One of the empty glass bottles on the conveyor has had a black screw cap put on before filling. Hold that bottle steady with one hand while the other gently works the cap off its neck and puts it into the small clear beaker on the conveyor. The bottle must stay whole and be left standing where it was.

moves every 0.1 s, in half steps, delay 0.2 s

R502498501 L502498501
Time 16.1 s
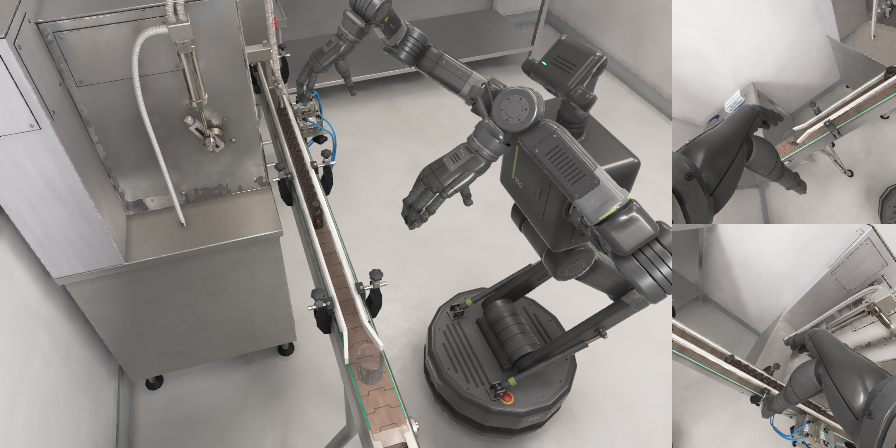C546 R490662508500600500403500475096t515488623i521606624m504606625r487607622l472604602e542663569 L540663414500600500597500525096t515512623i521394624m504394625r487393622l472396602e613650369

hold
Ri501500500r500489501l500498501
Ri502500500m501500500r500458494l502476507
Rm502500500r502436467l506446496
Rm502500500r503448447l507438468
Ri501500500r502475456l504462454
Rl502488462
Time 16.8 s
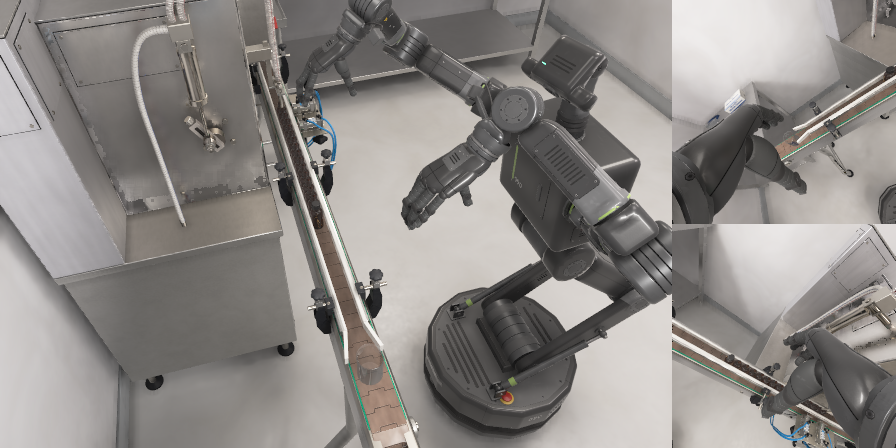C546 R490662508500600500403500475096t515488623i523605624m505606625r488551604l476564606e542663569 L540663414500600500597500525096t515512623i521394624m504394625r487393622l472396602e613650369

Rl500500484
Rr500501495l501500495
hold
Li501500500r500511501l500502501
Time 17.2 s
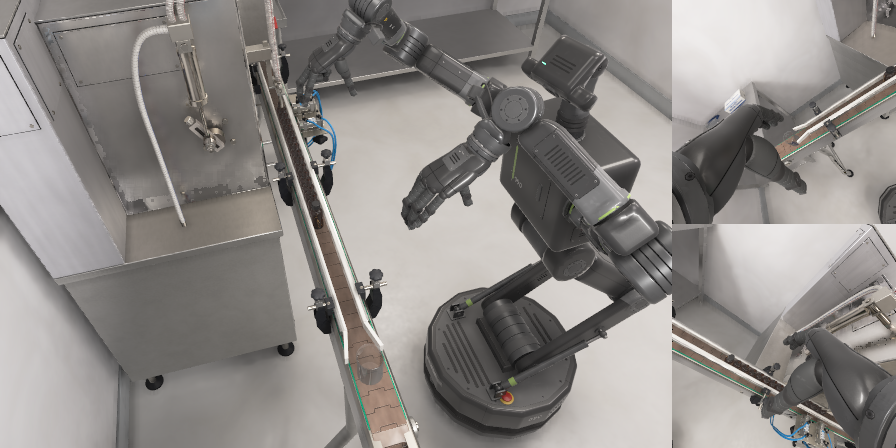C546 R490662508500600500403500475096t515488623i524605624m506606625r490539570l479539561e542663569 L540663414500600500597500525096t515512623i521394624m504394625r487393622l472396602e613650369

Rl500500499 Li502500500m501500500r500542494l502524507
Lm502500500r502564467l506554496
Li502500500r503552448l507562468
Lr502524453l504538454
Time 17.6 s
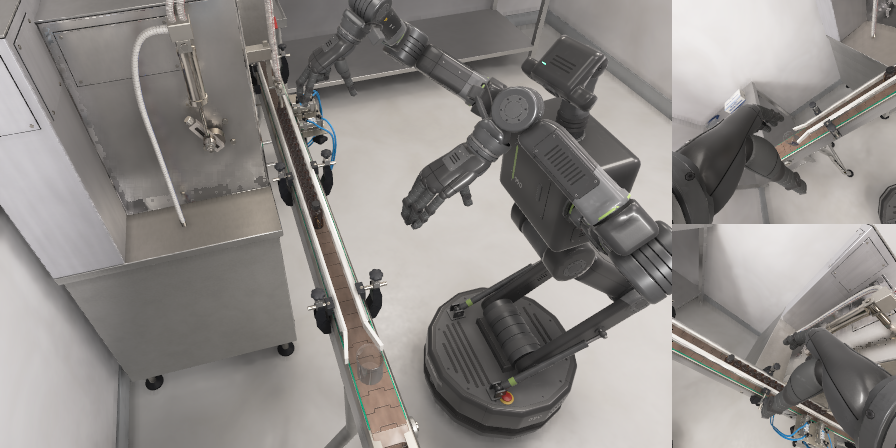C546 R490662508500600500403500475096t515488623i524605624m506606625r490540566l479539560e542663569 L540663414500600500597500525096t515512623i522395624m504394625r487421620l473410608e613650369

Ll502512463
Lr500500493l500499483
Lr500500498
Lr500500498
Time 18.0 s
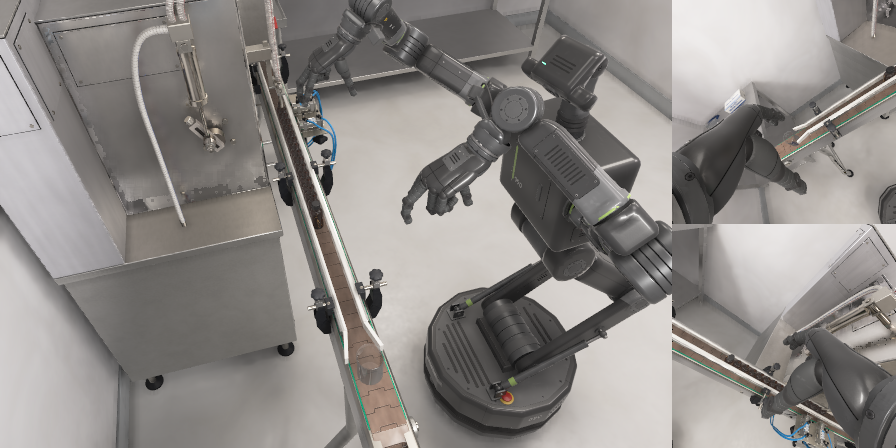C546 R490662508500600500403500475096t515488623i524605624m506606625r490540566l479539560e542663569 L540663414500600500597500525096t515512623i524395624m506394625r490460568l478461563e613650369

R503498497498500499500 Ll501500499
R503500492494502498500
R505504487489504496500
R504506482484504492500e499502502
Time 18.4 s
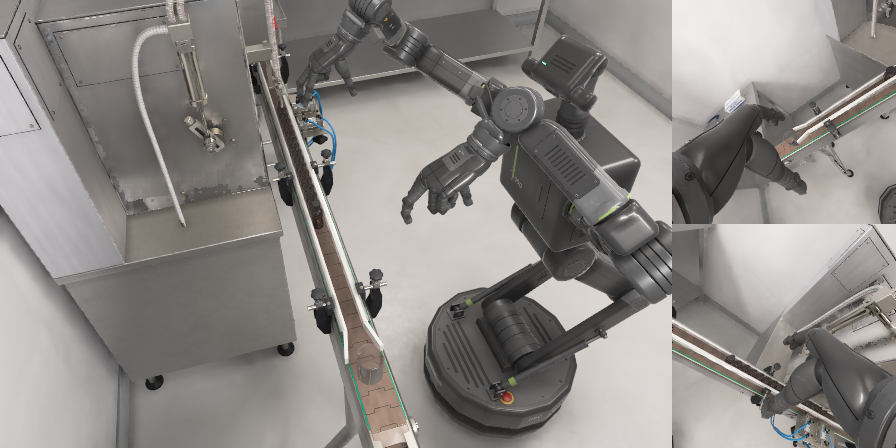C546 R491662508501600498403500475096t515488623i524605624m506606625r490540566l479539560e541663569 L540663414500600500597500525096t515512623i524395624m506394625r490460566l479461560e613650369

R504508476480506491500e501504504
R506508472477508487500e497506501
R508508465471508485500e494510500
R508508460468510482500e497510503
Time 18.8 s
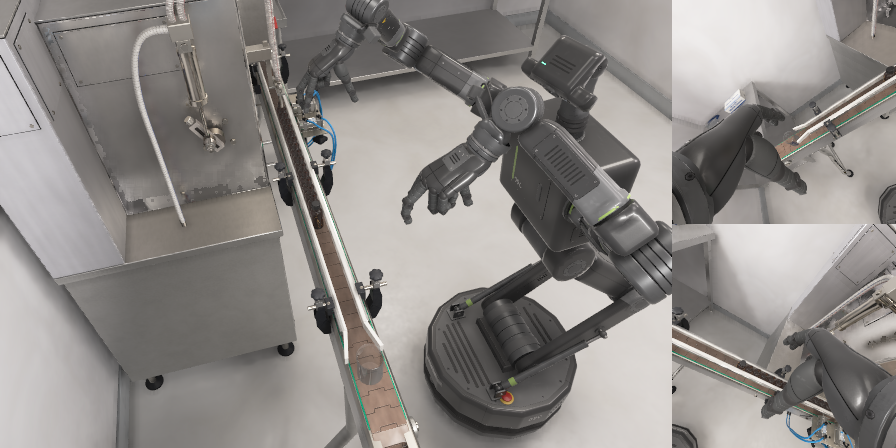C546 R491664502507599485402504479096t515488623i524605624m506606625r490540566l479539560e541664569 L540663414500600500597500525096t515512623i524395624m506394625r490460566l479461560e613650369

R508510458466512477500e497512503
R512508455461516471500e495514502
R513502452456518467500e493518502
R516498450454520462500e493516502
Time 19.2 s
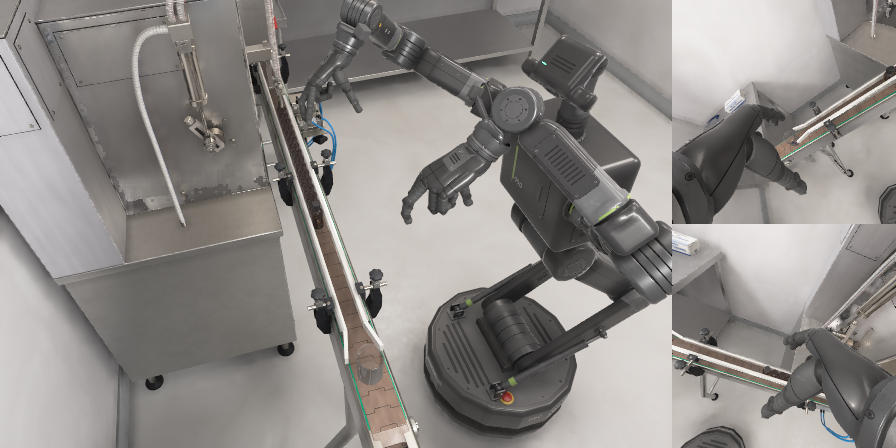C546 R493666493520590461402515485096t515488623i524605624m506606625r490540566l479539560e540666570 L540663414500600500597500525096t515512623i524395624m506394625r490460566l479461560e613650369

R516496450453522458500e494520504
R514492450452524451500e493518502
R513488452450526444500e494520504
R510482455448528437500e494518504
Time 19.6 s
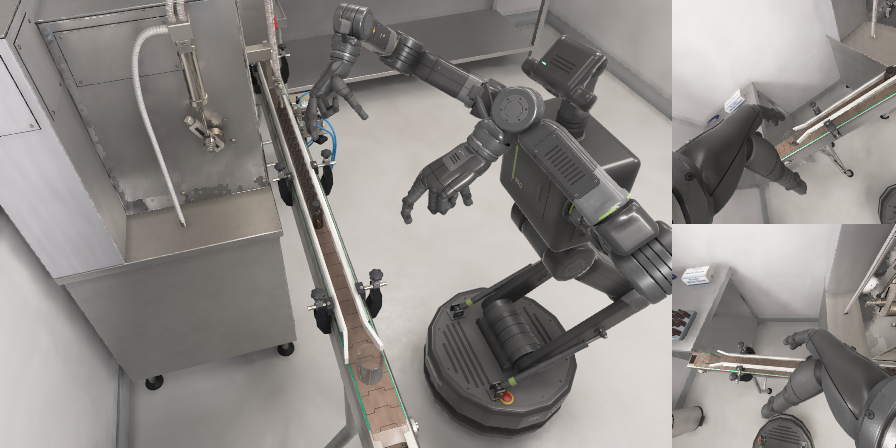C546 R497664479536559428411544491096t515488623i524605624m506606625r490540566l479539560e539670570 L540663414500600500597500525096t515512623i524395624m506394625r490460566l479461560e613650369

R507478458448530431500e494518504
R503474463451530423500e494524504
R496470469450530414500e494526504
R487468476452530408500e496522505
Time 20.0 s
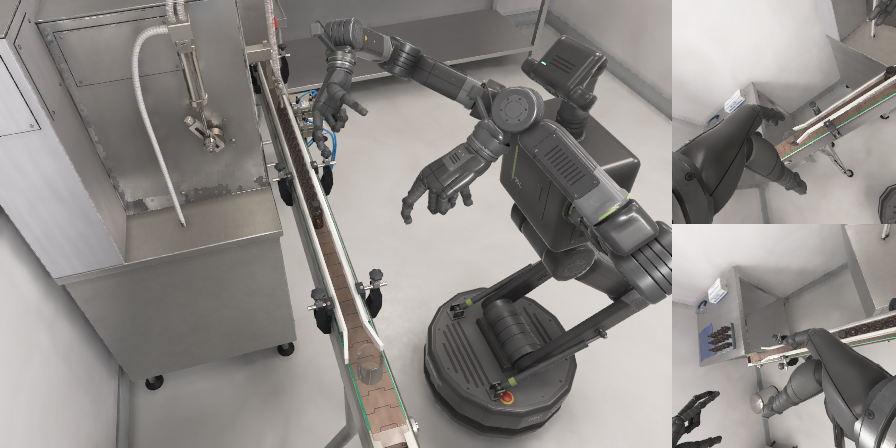C546 R498659471537517409435575487096t515488623i524605624m506606625r490540566l479539560e538674571 L540663414500600500597500525096t515512623i524395624m506394625r490460566l479461560e613650369

R478472484455530401500e494526504
R474468489453528394500e494522504
R468470495454524390500e496524505
R464468500453522388500e499520508
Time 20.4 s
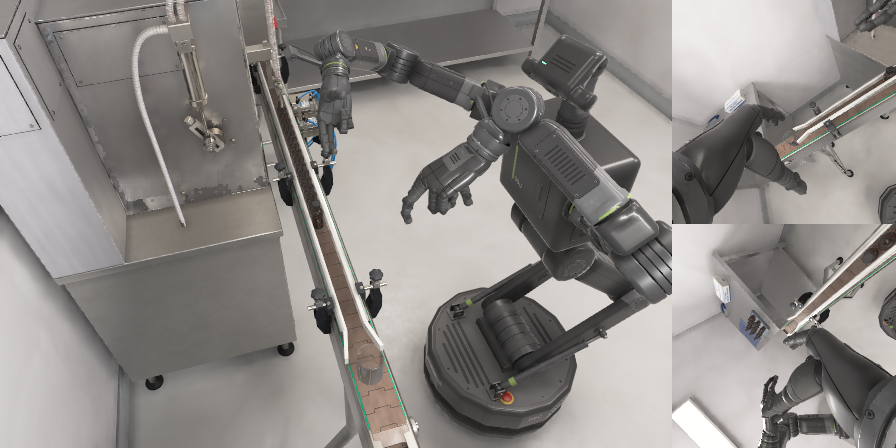C546 R491650466505462408500593462096t515488623i524605624m506606625r490540566l479539560e537679572 L540663414500600500597500525096t515512623i524395624m506394625r490460566l479461560e613650369

R463464504451518383500e498518506
R464460504448512377500e499510504
R466452507445508374500
R468452508444504372500
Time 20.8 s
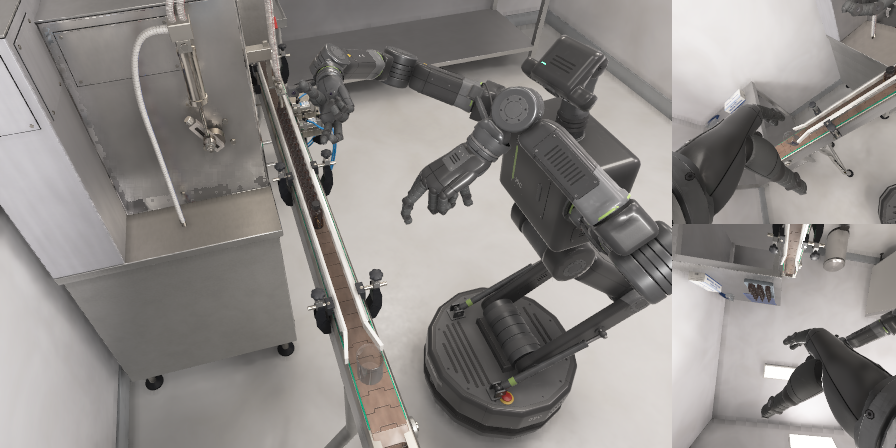C546 R481642468454450426558547433096t515488623i524605624m506606625r490540566l479539560e537682573 L540663414500600500597500525096t515512623i524395624m506394625r490460566l479461560e613650369

R469458508443500369500e503492503
R472472507442498367500
R472490507443496363500
R475510506444496365500
